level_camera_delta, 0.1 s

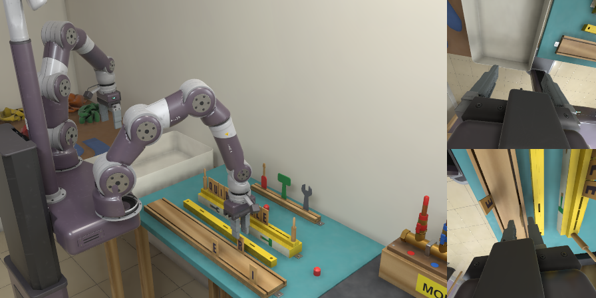R 31 916 1335, 1 100 0, 77 -1 64, 28. L -451 710 1792, 0 100 0, 64 0 -77, 94. Base. Camera 1860, -1 42 91, 100 2 0

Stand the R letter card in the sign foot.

R499517500 L500500500 B500500500
